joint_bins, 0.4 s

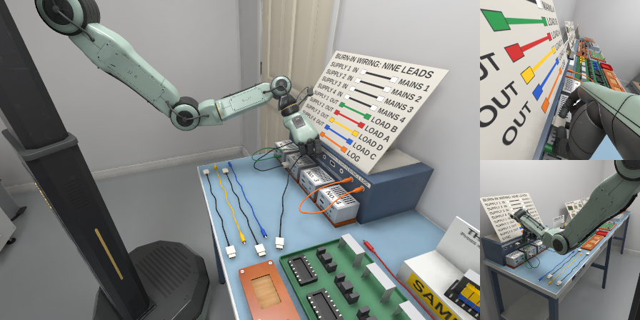R joints 44 34 74 -32 -87 89, 514 -555 111, 30 -17 -94, -63 -77 -7, 7, tips 18 38 128, 24 74 131, 8 54 76, -13 52 67. Torso joints 711. Base. Camera -208 -827 547, 64 55 -53, 63 -77 -4

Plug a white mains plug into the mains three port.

127 131 123 127 129 131 0 128 128 128 128 129 129 128 128 128 128 128 128 128 128 128 128
